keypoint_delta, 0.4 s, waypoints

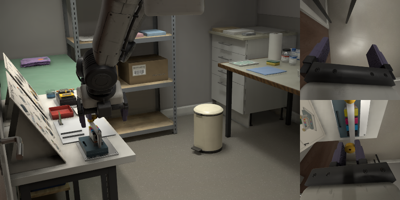R -218 451 1290, 0 100 0, 89 1 46, 25. L -131 328 924, -8 83 55, 97 -5 22, 94. Base. Camera 601, -1 30 95, 100 4 0

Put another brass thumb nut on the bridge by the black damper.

R515522478523501509479500489 L500500500 B500500500
